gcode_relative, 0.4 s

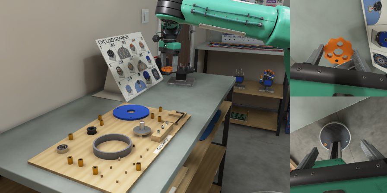R 347 -139 377, 0 1 -100, 0 -100 -1, 110. L 635 118 126, 0 0 -100, 94 -33 -1, 74. Base. Camera -23 1126 403, 59 -74 -33, -78 -62 0

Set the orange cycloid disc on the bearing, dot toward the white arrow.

T1 G91 G1 X-0.2 Y0.4 Z0.1
T2 G91 G1 X14.8 Y-75.4 Z8.2 A0.0 B0.3 C-21.3 S64.2
